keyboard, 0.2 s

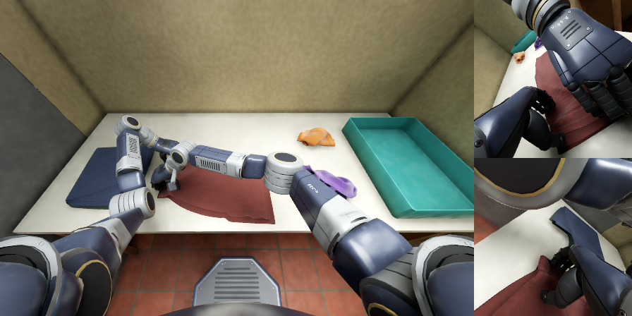R -278 593 310, 0 100 0, -100 0 0, 54, tips 15 12 124, 21 81 125, 4 81 125, -12 80 122, -28 82 109. L -274 593 435, 5 100 0, -100 5 0, 54, tips 15 -12 124, 21 -81 125, 4 -80 125, -12 -79 122, -28 -81 110. Base. Head 0 52. Camera 621, 0 79 62, 100 0 0

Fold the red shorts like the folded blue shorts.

R> a2 s1 l1 x2 L> a3 x1
